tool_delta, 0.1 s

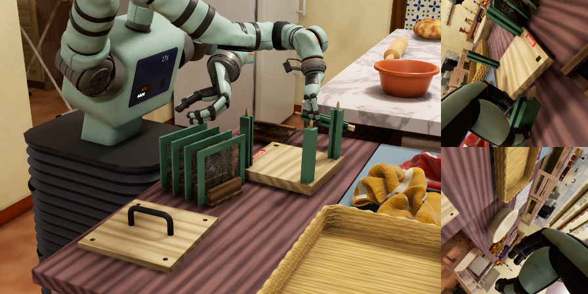R -58 323 979, -81 34 -48, 54 12 -83, 33, tips 12 16 104, 18 62 105, 3 62 105. L 250 485 1434, 26 96 -4, 25 -3 97, 18, tips 13 -23 104, 17 -54 105, 4 -53 105. Base. Camera 564, 0 37 93, 100 0 0

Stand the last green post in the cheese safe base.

R500500500t500500500i501500500m500500500 L506489484498518504485t501484495i500510497m500507497 B500500500
